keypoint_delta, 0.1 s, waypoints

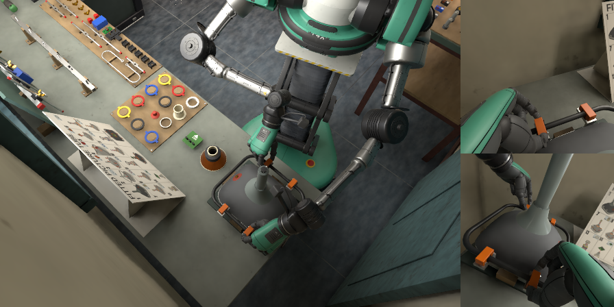R 118 1052 490, 19 96 -18, -69 0 -73, 14, tips 15 27 124, 15 67 125, 7 45 63, -10 42 56, -22 42 51. L 51 1046 261, -36 87 33, 67 0 74, 14, tips 14 -26 124, 15 -66 126, 7 -45 63, -10 -43 56, -22 -42 51. Base. Camera 1152, 0 90 44, 100 0 0

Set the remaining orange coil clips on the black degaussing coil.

R500500499491500491510500511t501511497i501490497m500499501r500500500l501500500 L500504500490500489510500511t502488497i502512497m500501500r500500500l501500500 B500500501
